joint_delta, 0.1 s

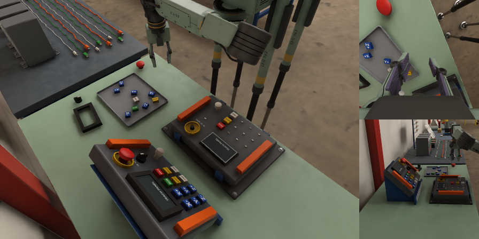R joints -52 112 64 135 56 92 -145, 490 -114 122, -1 1 -100, -84 55 1, 48. Torso joints 573. Base. Camera 962 545 716, -41 -49 -77, -74 67 -3

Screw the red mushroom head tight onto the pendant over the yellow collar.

R632495533452532504475500 B500500500
